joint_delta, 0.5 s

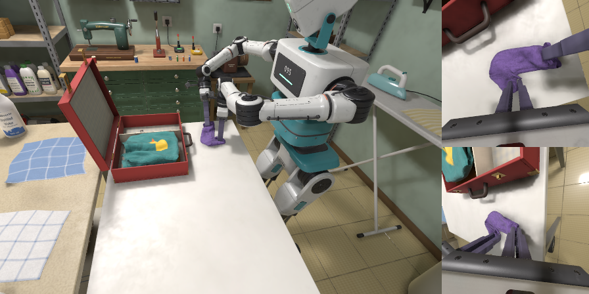R joints 55 75 -74 111 107 -57 37, 384 -228 29, 2 57 -82, -22 -80 -56, 4. L joints 81 -14 -99 81 -99 87 77, 344 -122 15, 4 10 -99, -31 -94 -11, 15. Torso joints 345. Base. Camera 618 729 681, -24 -74 -63, -96 26 7

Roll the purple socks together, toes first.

R500500500499501501499496 L502514499514499499500493
